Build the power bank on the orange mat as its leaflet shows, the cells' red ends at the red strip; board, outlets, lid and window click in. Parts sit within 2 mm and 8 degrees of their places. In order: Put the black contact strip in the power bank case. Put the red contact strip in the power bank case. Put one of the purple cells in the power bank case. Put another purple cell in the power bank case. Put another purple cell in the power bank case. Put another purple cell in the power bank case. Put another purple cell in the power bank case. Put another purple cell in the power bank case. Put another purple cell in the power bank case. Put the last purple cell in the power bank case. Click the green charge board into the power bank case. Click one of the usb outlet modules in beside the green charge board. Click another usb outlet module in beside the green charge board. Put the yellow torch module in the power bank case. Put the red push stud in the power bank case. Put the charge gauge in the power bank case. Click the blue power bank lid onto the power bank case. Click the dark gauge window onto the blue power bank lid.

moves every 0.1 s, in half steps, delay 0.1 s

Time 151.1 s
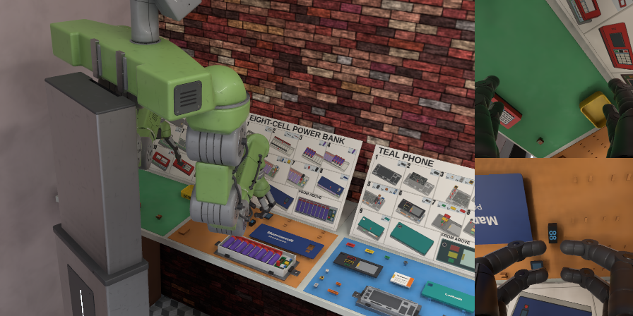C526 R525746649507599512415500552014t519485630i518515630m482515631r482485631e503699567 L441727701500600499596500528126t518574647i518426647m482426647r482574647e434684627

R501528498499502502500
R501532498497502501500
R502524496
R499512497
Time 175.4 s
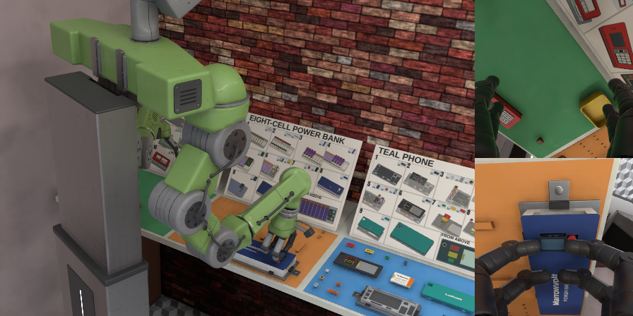C526 R538745593487599510448502414025t519479631i518520631m482511628r482489628e493695532 L441727701500600500596500528126t518574647i518426647m482426647r482574647e434684627

hold
R499502497498500499500t499505497i500493497
R499508497497498496500m500501500r500499500
R499512497t500504498m500501500r500498500
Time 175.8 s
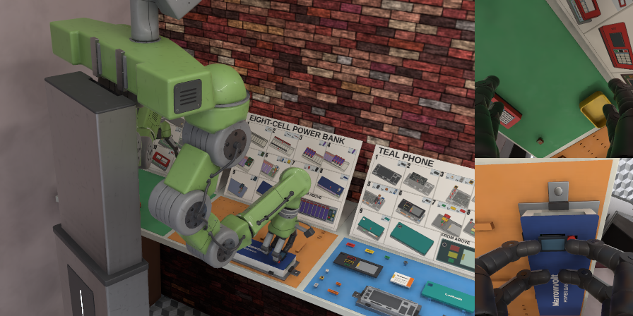C526 R538746593488599509449501414025t518479631i518520632m482512628r482488628e493695532 L441727701500600500596500528126t518574647i518426647m482426647r482574647e434684627

R499512497499498497500i500493497m500502500
R499512497m500501500r500499500
R499516497t500506497i500491496m500498499r500502499
R499516497t500507497i500490496m500496498r500504498
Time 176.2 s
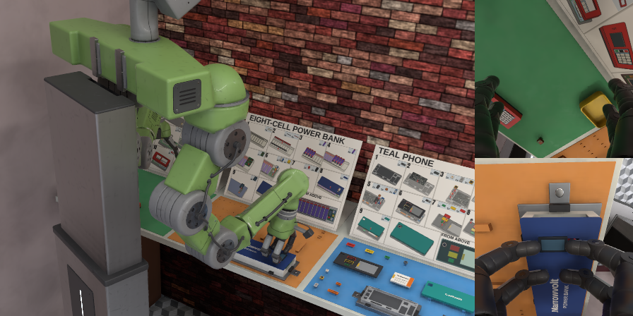C526 R538747593490599508450502414026t519479630i518521630m482513628r482487628e493696532 L440727701500600500596500528126t518574647i518426647m482426647r482574647e434684627

hold
Rm500498499r500502499
Rr500501500
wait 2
R500506496
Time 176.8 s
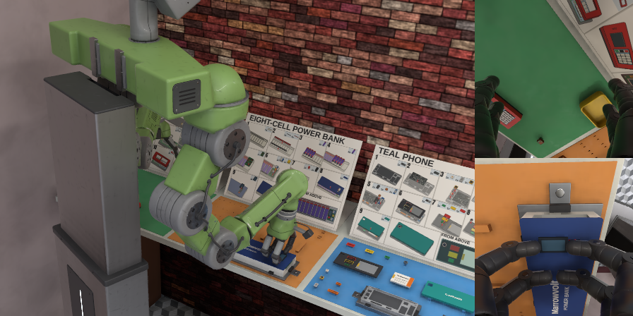C526 R538747593490599508449502414026t519479630i518521629m482510627r482490627e493696532 L440727701500600500596500528126t518574647i518426647m482426647r482574647e434684627

R500500496
R499498497
R499498497t500504498i500494498
Rt500501499i500499499
Rt500499499i500501499m500501500r500499500
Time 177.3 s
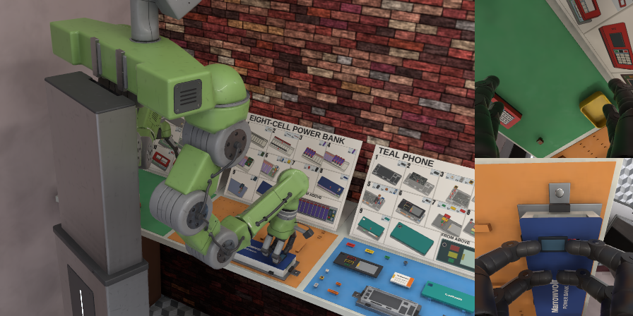C526 R538747593489599508450501414026t519479631i518520630m482510627r482490627e493696532 L441727701500600499596500528126t518574647i518426647m482426647r482574647e434684627

Rt500498499i500502499m500502500r500498500
Rt500497500i500503500m500503500r500497500
Rt500496500i500506500m500509501r500491501
Rt500498501i500505501m500511503r500489503
Ri500502501m500510503r500490503
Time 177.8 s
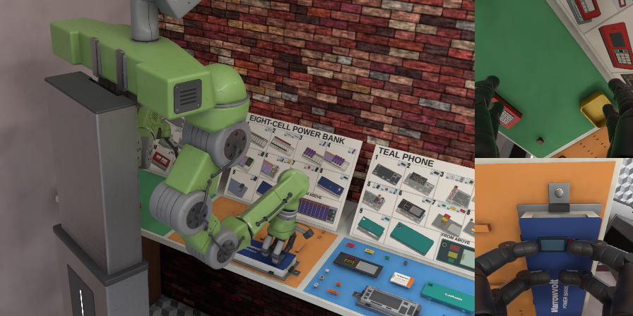C526 R538747593489599508449501414034t519475630i518525630m482515627r482485627e493696532 L441727701500600500596500528126t518574647i518426647m482426647r482574647e434684627

Ri500499500r500493502
Rt500501500i500498500m500503501
Rm500502501r500498501
hold
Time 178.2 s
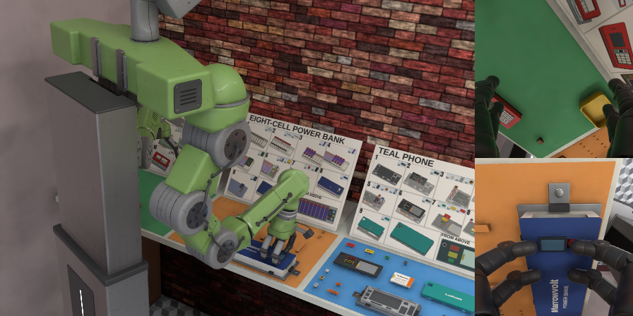C526 R538747593489599508449501414034t519475631i518525630m482523630r482476630e493696532 L441727701500600500596500528126t518574647i518426647m482426647r482574647e434684627

R499492497t500496500i500504500m500505500r500496500
R499478497t500491502i500509503m500510503r500490503
R499460497t500488507i500514510m500515510r500485510
R499436497t500485515i500516516m500516516r500484516
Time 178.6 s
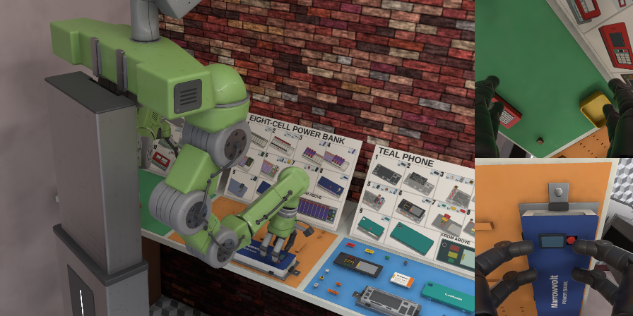C526 R538744593489599508449502414045t519469632i518530632m482530632r482470632e493695532 L441727701500600500596500528126t518574647i518426647m482426647r482574647e434684627

R498420495t500483513i500513511m500513511r500487511
R496414494t500487508i500512506m500512506r500488506
R494426490m500507502r500493502
R491456482i500505501
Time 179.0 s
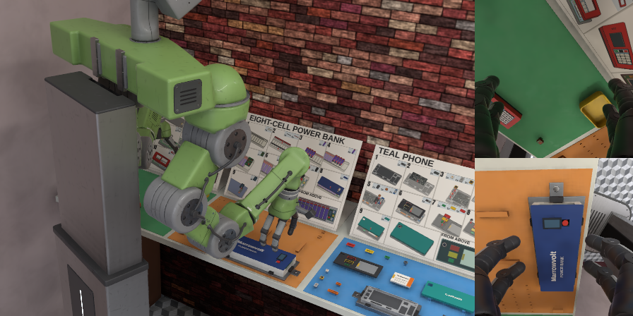C526 R538727592490599509449502414083t519450647i518549646m482549646r482451646e494687533 L441727701500600499596500528126t518574647i518426647m482426647r482574647e434684627

R489480477
R493486483
R495486491
hold
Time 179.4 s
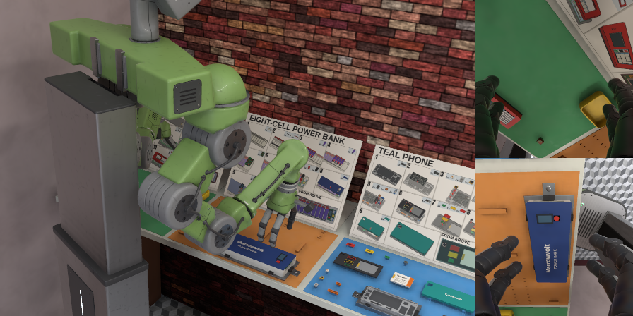C526 R536723589489599508449502414085t519450647i518551646m482551647r482449647e492685531 L441727701500600500596500528126t518574647i518426647m482426647r482574647e434684627

R499498497
hold
hold
hold
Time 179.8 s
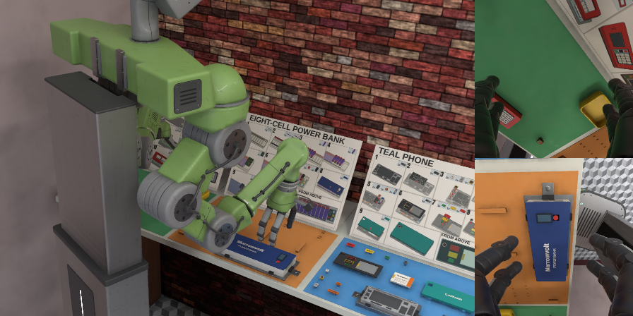C526 R536723589489599508449501414085t519450647i518551646m482551647r482449647e492684531 L441727701500600500596500528126t518574647i518426647m482426647r482574647e434684627

hold
hold
hold
hold
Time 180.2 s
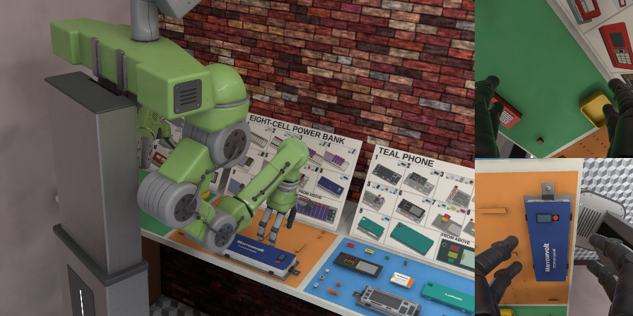C526 R536723589489599508449501414085t519450647i518551646m482551647r482449647e492684531 L441727701500600500596500528126t518574647i518426647m482426647r482574647e434684627

hold
hold
hold
hold
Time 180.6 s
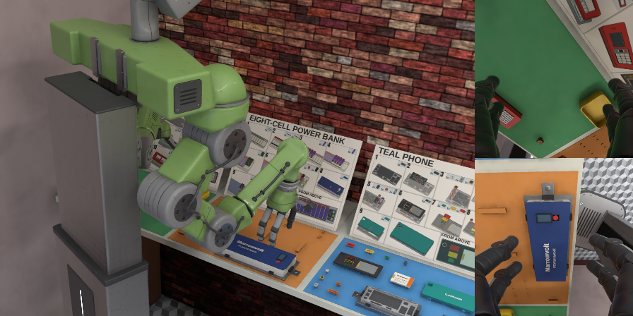C526 R536723589489599508449501414085t519450647i518551646m482551647r482449647e492684531 L441727701500600500596500528126t518574647i518426647m482426647r482574647e434684627

done
